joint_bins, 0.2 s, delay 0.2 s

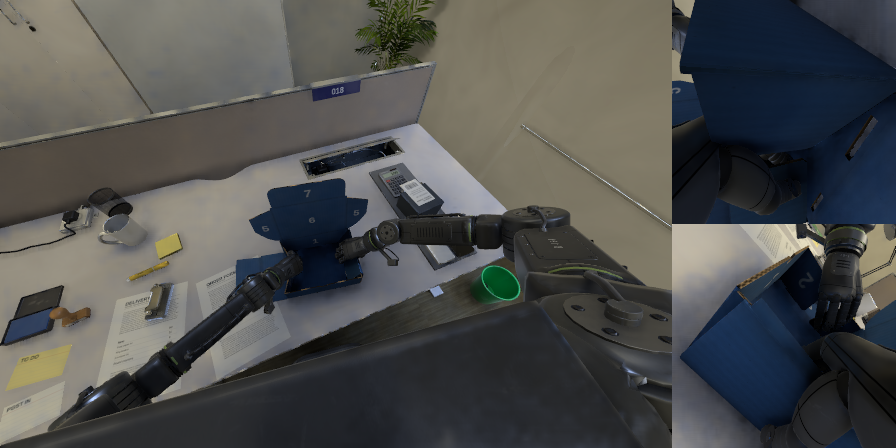R joints 48 48 -94 89 102 -23 -74, 421 -137 764, 17 6 -98, 2 100 7, 39, tips 9 15 104, 18 67 105, 2 67 105, -11 64 102, -23 62 92. L joints 13 31 -59 95 1 -24 -26, 454 57 765, 70 9 -71, -13 99 0, 0, tips 11 -33 104, 18 -44 106, 3 -43 104, -11 -41 102, -23 -42 91. Torso joints 800. Base. Camera 120 -17 1458, 54 -13 -83, -23 -97 0

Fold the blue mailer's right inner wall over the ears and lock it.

125 130 133 130 133 127 122 134 128 129 128 128 128 128 128 128 128 128 128 128 128 128 128 128 126 128 127 127 128 128 0 127 129 128 128 128 128 128 128 128 128 127 128 128 128 128 128 128 128 128
